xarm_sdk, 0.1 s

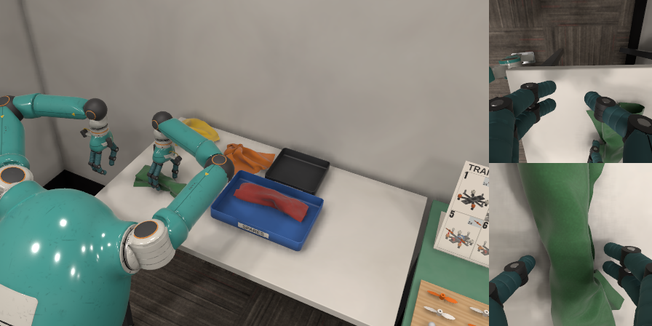R 509 -4 22, -13 -5 -99, -97 22 12, 78, tips 0 -50 146, 12 46 147, -12 45 146. L 416 171 91, 1 0 -100, 100 -9 1, 32, tips 0 25 146, 12 -24 147, -12 -24 147. Base. Camera -546 -745 1163, 71 29 -64, 42 -91 5
right.set_servo_cartesian([509.5, -3.5, 22.4, 173.1, -4.7, -102.3])
right.set_gripper_position(525)
right.move_thumb(0.0, -49.5, 145.8)
right.move_index(11.5, 45.5, 146.8)
right.move_middle(-11.5, 45.3, 146.4)
left.set_servo_cartesian([415.7, 171.4, 90.8, 179.4, 0.0, 85.0])
left.set_gripper_position(214)
left.move_thumb(0.0, 24.7, 145.6)
left.move_index(11.5, -24.1, 146.5)
left.move_middle(-11.5, -24.1, 146.7)
base.move(0.0, 0.0, 0.0)

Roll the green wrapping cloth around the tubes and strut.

right.set_servo_cartesian([510.1, -3.9, 20.0, 172.7, -4.8, -102.3])
right.set_gripper_position(578)
right.move_thumb(0.0, -54.9, 145.4)
right.move_index(11.5, 47.4, 146.7)
right.move_middle(-11.5, 48.2, 146.4)
left.set_servo_cartesian([416.2, 171.4, 90.5, 179.4, 0.0, 85.0])
left.set_gripper_position(215)
left.move_thumb(0.0, 24.8, 145.5)
left.move_index(11.5, -24.2, 146.5)
left.move_middle(-11.5, -24.3, 146.7)
base.move(0.0, -0.2, 0.0)
